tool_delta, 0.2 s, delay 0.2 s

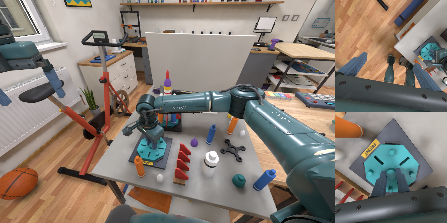R -69 454 347, 1 100 -1, -74 1 67, 23. L -346 171 284, 0 100 0, 95 0 30, 110. Base. Camera 494, 0 62 79, 100 0 0

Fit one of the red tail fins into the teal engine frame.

R500500498500500500513 L500500500 B500500500
